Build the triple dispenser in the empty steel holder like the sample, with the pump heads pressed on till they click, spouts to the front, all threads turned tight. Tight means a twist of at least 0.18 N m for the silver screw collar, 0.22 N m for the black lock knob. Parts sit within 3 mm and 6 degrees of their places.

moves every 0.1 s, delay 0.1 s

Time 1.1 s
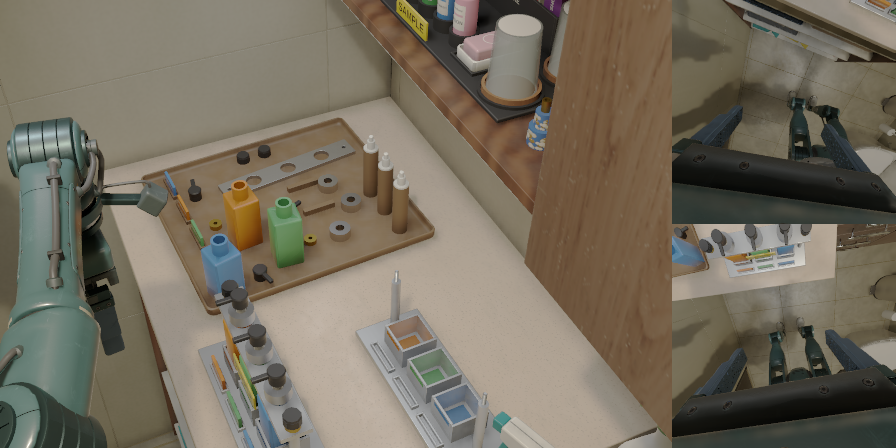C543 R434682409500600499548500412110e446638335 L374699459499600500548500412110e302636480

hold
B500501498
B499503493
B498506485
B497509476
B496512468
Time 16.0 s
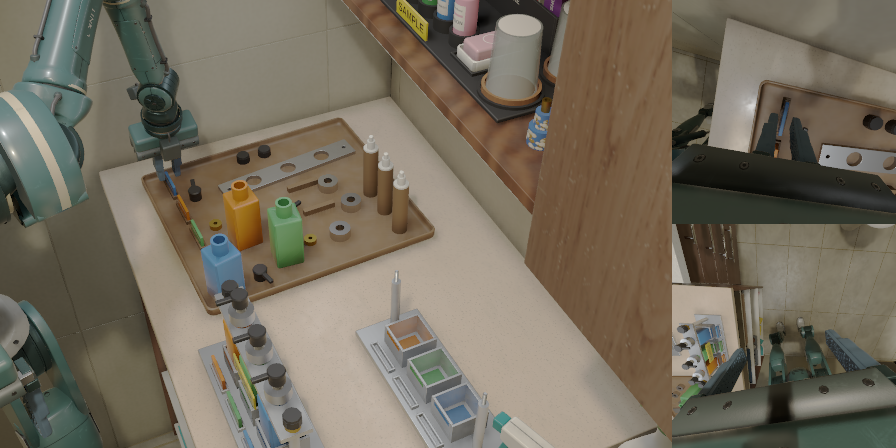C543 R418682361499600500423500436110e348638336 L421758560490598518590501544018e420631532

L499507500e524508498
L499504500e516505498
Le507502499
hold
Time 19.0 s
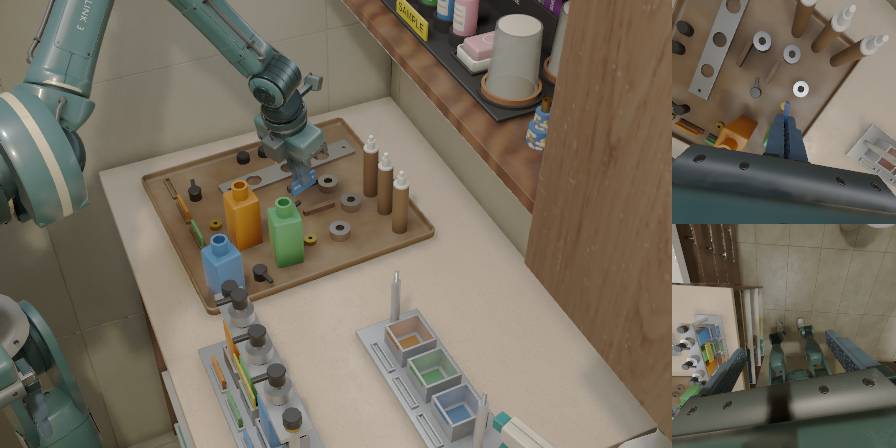C543 R418682361499600500423500437110e348638336 L486732523514598515569501427004e426624525

L528506448499532500500
L524510448499530500500
L523511447499531499500
L523511446500531499500
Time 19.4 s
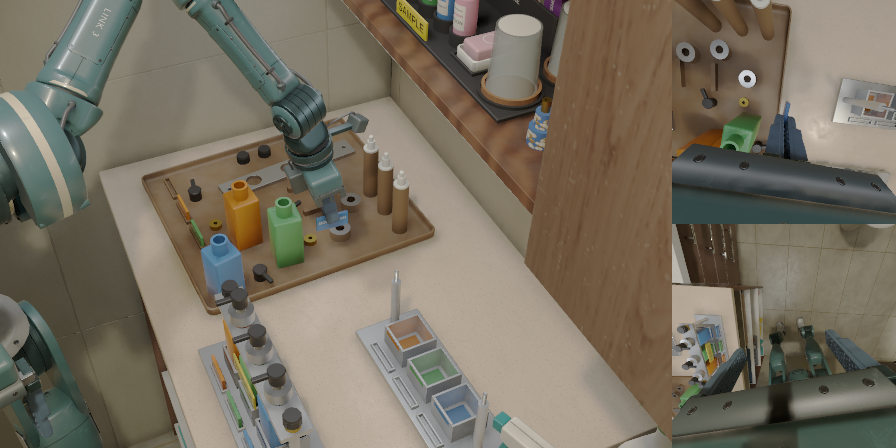C543 R418682361499600500423500437110e348638336 L498735501519598506530501405004e437630525

L523511446500531500500
L522511447500530500500
L522511447500530500500
L522511447499530500500
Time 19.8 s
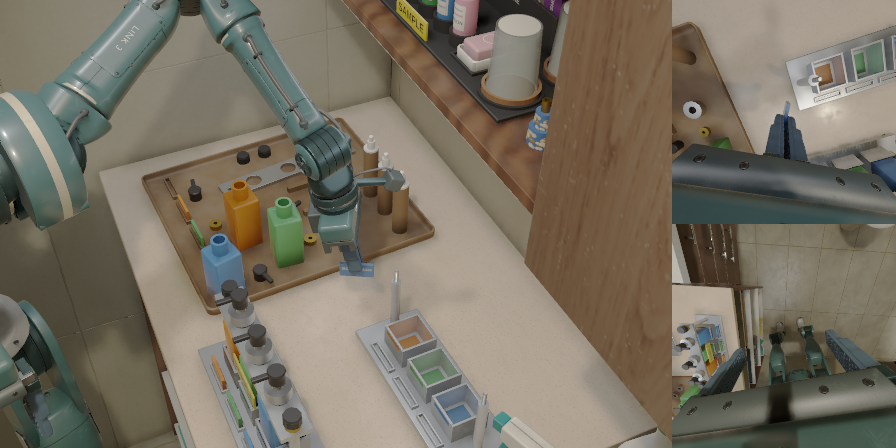C543 R418682361499600500423500436110e348638336 L507740479519598498486501401004e450642524

L522511446499531500500
L521511448500531499500
L521511448500530499500
L521511447500530499500
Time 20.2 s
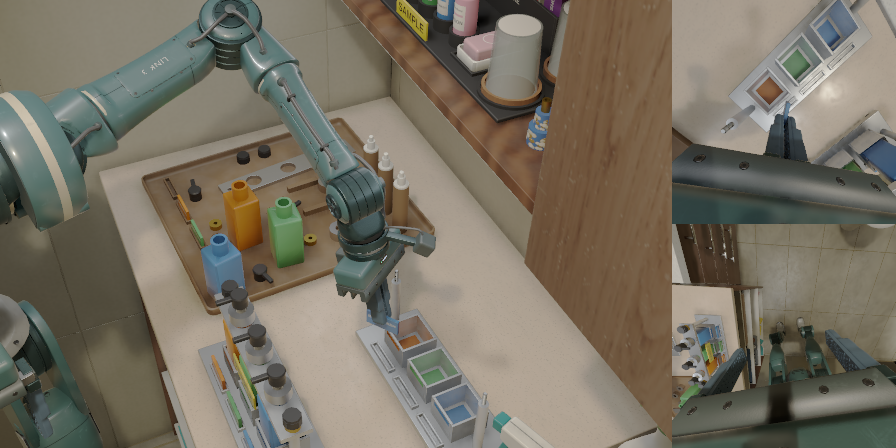C543 R418682361499600500423500436110e348638336 L516744457516598489444500417004e463660520

L522511448499530500500
L523512449499527500500
L522512452500523499500
L519511459500518499500
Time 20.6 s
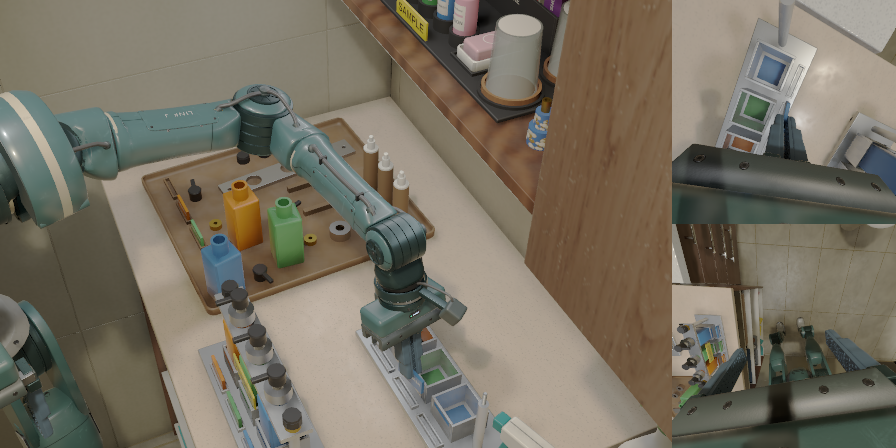C543 R418682361499600500423500437110e348638336 L525749436510598482416499445004e472689507

L515508470500512499500
L508506485
L503505494
L501505500
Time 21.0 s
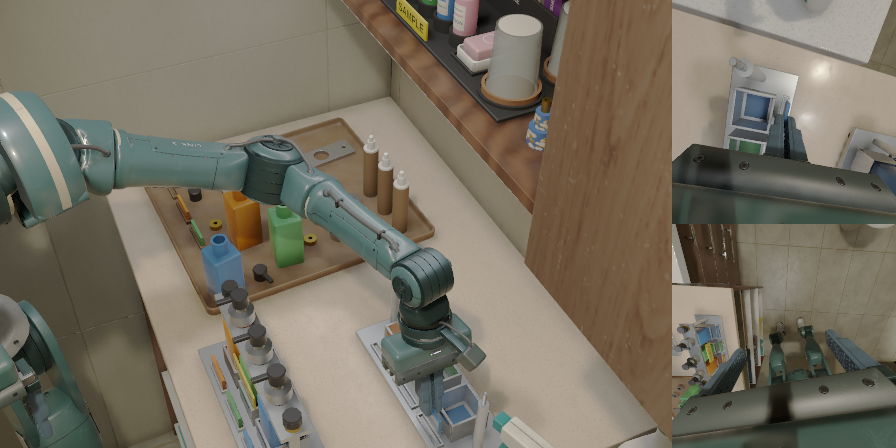C543 R418682361499600500423500437110e348638336 L530752425508598481409500458004e476700492

L500504501500500500500
L500503500
L500501500
hold
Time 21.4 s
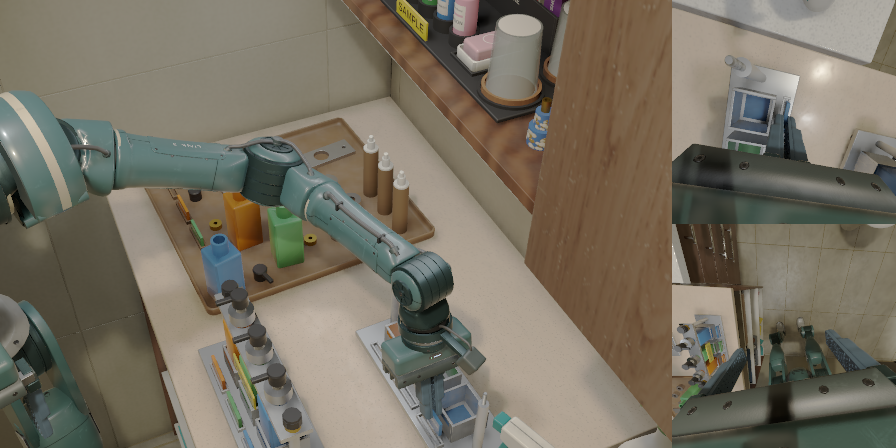C543 R418682361499600500423500437110e348638336 L531754425508598481409500458004e476701492

hold
L499501500
L499504500
L500510500
L500515500
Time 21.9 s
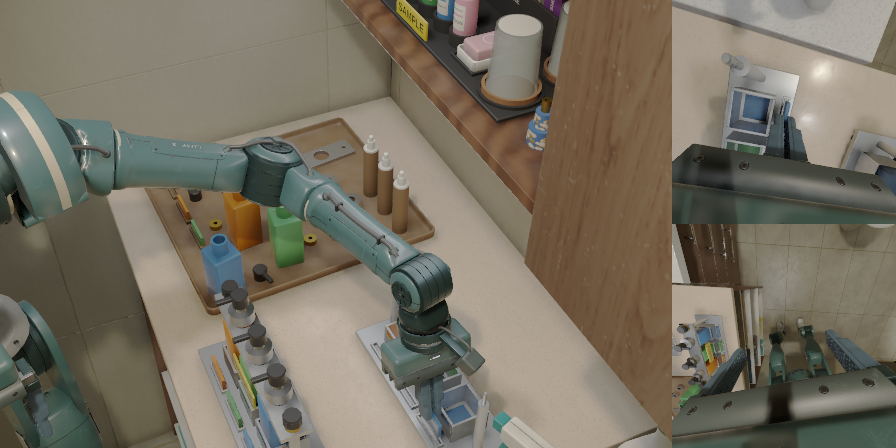C543 R418682361499600500423500437110e348638336 L530755425508598481409500458004e476701492

L500514500
L500509500
hold
L500501500
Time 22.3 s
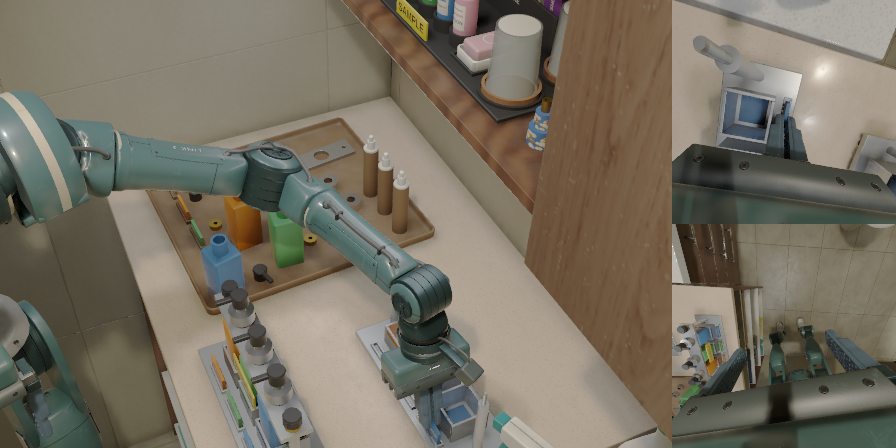C543 R418682361499600500423500437110e348638336 L530760426508598481409500458004e475702491

hold
hold
L500500500500500500510
L500500500500500500508
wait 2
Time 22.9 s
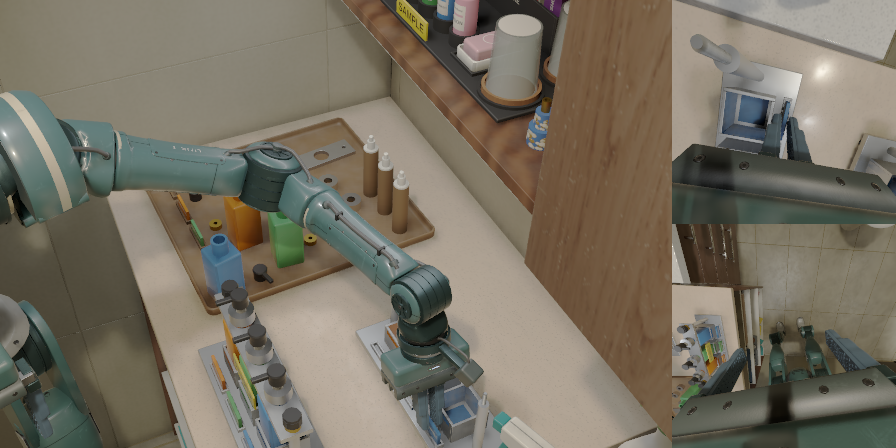C543 R418682361499600500423500437110e348638336 L530760426508598481409500458012e475703491

L499494501500501500500
L497483504501502500500
L489477515502507501500
L477482530505515502500
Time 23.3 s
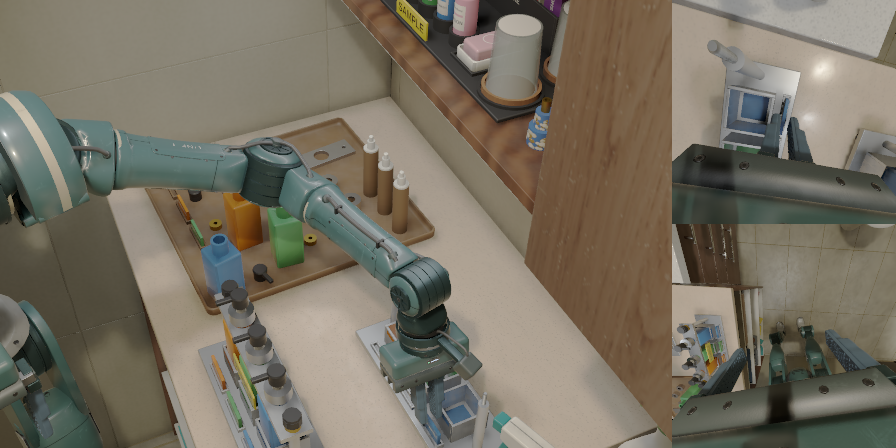C543 R418682361499600500423500437110e348638336 L529755427508598482408500460012e475701492

L469490542507521502540
L466494547507523502540
L466495547507523502540
L466495547507524501539
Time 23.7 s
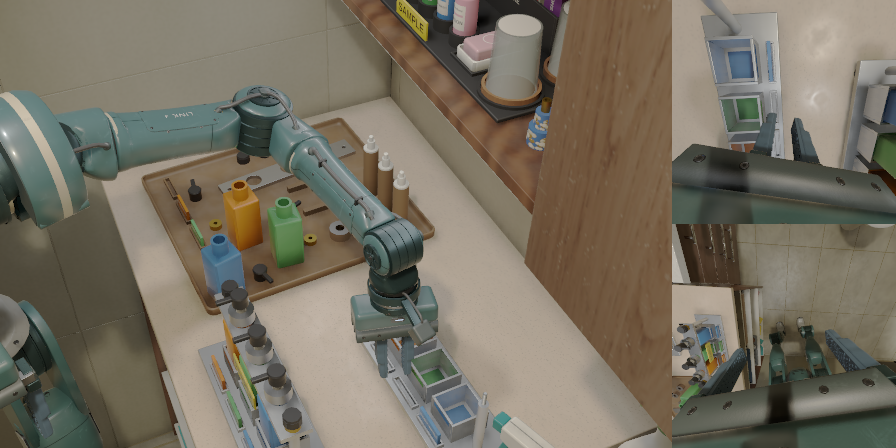C543 R418682361499600500423500436110e348638336 L517751444501599489401500488027e472690507

L467496547508524500500
L466496548508523500500
L466497546506522500500e479441511
L465498544504519500500e476450509
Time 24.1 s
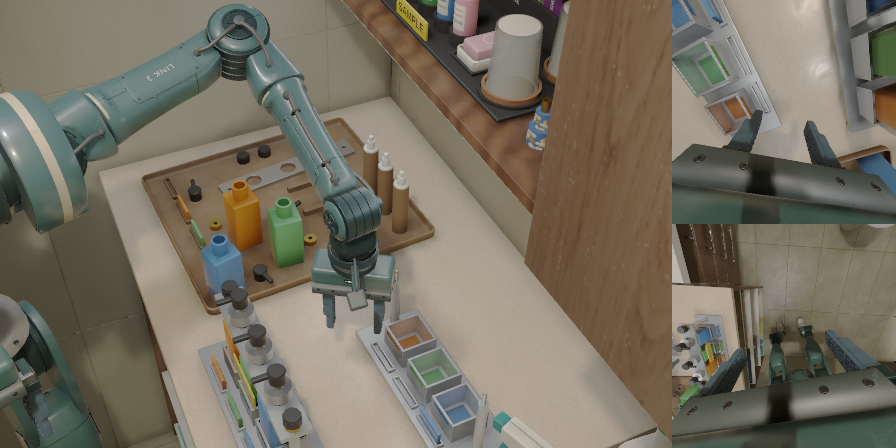C543 R418682361499600500423500437110e348638336 L503749463500600500402500521061e466663518

L463499543503517500500
L462501541502515500500
L461502540501513500500
L460504539500511500500
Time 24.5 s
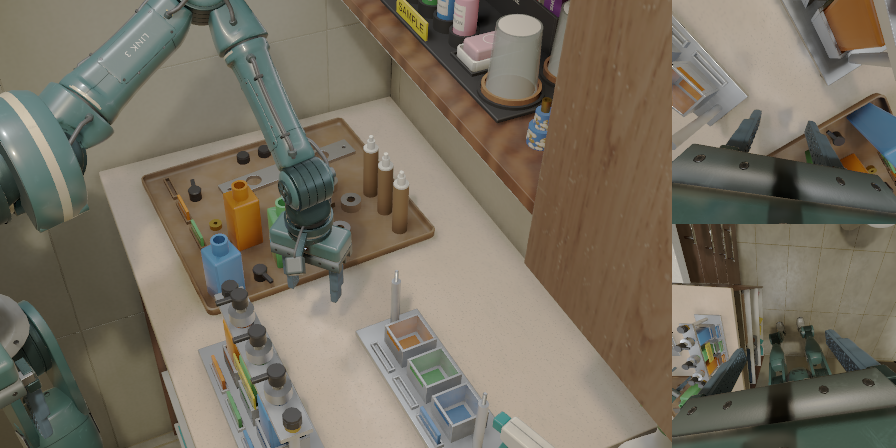C543 R418682361499600500423500437110e348638336 L488749481501600503410499544061e455644521

L459504538499511501500
L459504537499510501500
L460504537500510501500
L459504537500510501500
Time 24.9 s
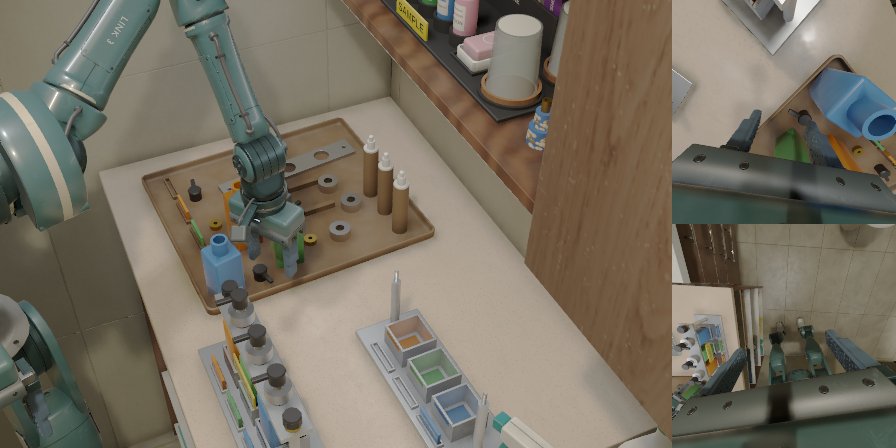C543 R418682361499600500423500437110e348638336 L471751496501600502418500557061e443633523

L459504538500510501500
L459504538500510501500
L459504538500510501500e481491502
L459503538500510501500e481494504
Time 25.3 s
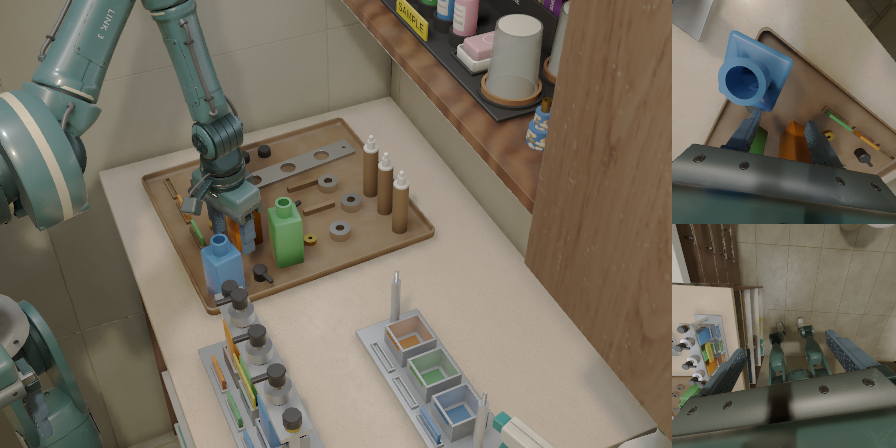C543 R418682361499600500423500437110e348638336 L454752512501600501427500568061e435626522

L459503538500511501500e478497507
L459504539500511501500
L465505536501511499500e483501507
L474504530503511495500e528501489
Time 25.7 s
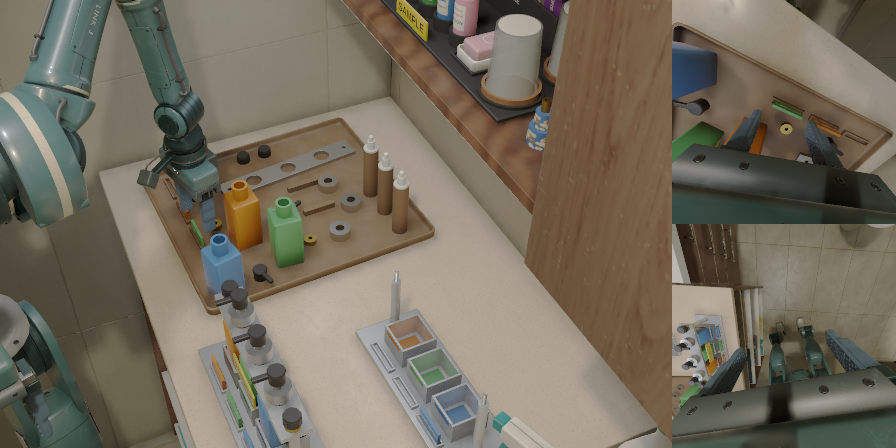C543 R418682361499600500423500437110e348638336 L437754527501600500438501578061e424625526

L482502529506511492500e553505482
L486502525507510491500e548514489
L493501524508509488500e531519498
L496500519507508489500e522519502
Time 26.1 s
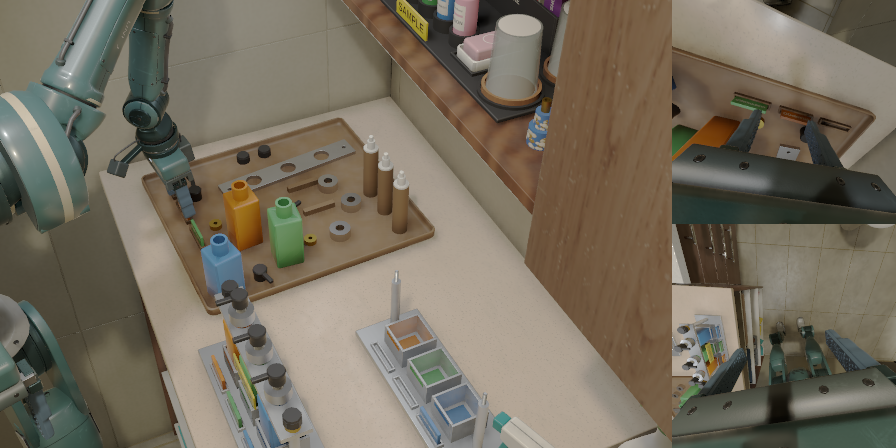C543 R418682361499600500423500437110e348638336 L430755539513599507450500586061e438628522

L500500511504505492500e515514501
L501500505502502496500e509508500
hold
hold
